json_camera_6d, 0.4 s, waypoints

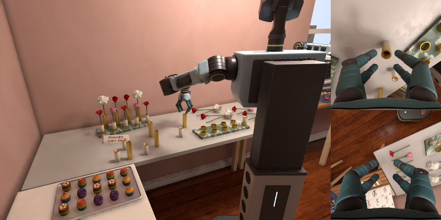R 874 -198 1324, 3 94 35, -100 2 4, 32, tips 19 -24 131, 19 24 131, -19 24 131, -19 -24 131. L 137 2 1407, 3 94 35, 86 16 -48, 36, tips 19 26 131, 19 -26 131, -19 -26 131, -19 26 131. Base. Camera 1442, -3 -94 -35
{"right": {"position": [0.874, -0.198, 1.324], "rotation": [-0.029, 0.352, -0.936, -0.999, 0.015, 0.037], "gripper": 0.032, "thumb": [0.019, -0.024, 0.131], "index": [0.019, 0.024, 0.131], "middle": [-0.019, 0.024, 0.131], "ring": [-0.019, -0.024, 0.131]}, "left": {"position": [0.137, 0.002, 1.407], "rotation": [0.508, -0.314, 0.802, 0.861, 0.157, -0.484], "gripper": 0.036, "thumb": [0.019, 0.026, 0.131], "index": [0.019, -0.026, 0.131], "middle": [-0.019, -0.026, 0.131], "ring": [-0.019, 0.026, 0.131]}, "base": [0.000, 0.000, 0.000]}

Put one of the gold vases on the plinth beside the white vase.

{"right": {"position": [0.874, -0.198, 1.324], "rotation": [-0.029, 0.352, -0.936, -0.999, 0.016, 0.037], "gripper": 0.032, "thumb": [0.019, -0.023, 0.131], "index": [0.019, 0.024, 0.131], "middle": [-0.019, 0.024, 0.131], "ring": [-0.019, -0.024, 0.131]}, "left": {"position": [0.142, 0.045, 1.426], "rotation": [0.509, -0.314, 0.802, 0.861, 0.158, -0.484], "gripper": 0.020, "thumb": [0.019, 0.017, 0.131], "index": [0.019, -0.018, 0.131], "middle": [-0.019, -0.019, 0.131], "ring": [-0.019, 0.018, 0.131]}, "base": [0.000, 0.000, 0.000]}
